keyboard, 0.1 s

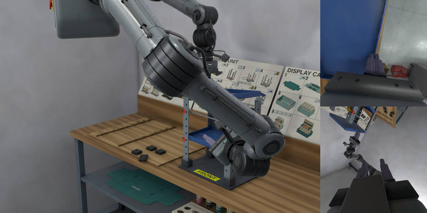R 148 414 1127, -30 0 95, -70 68 -22, 38. L 166 412 1563, 2 99 -15, -75 -9 -66, 3. Base. Camera 754, 0 28 96, 100 1 0

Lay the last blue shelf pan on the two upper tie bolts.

L> a2 f4 x3
